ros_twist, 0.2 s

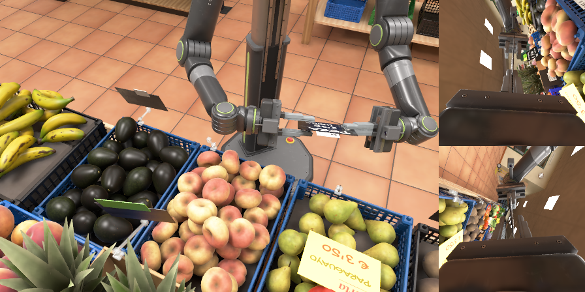R 484 -182 310, 46 89 -2, -45 25 86, 26. L 522 -91 304, -19 -96 19, 45 -25 -86, 1. Camera 941 -562 880, -63 20 -75, 33 94 -2

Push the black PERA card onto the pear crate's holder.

right_twist: {linear: {x: -0.008, y: -0.009, z: 0.035}, angular: {x: -0.34, y: -0.03, z: 0.59}}
right_gripper: {position: 0.026}
left_twist: {linear: {x: -0.001, y: 0.011, z: 0.034}, angular: {x: 0.18, y: -0.31, z: -0.35}}
left_gripper: {position: 0.000}
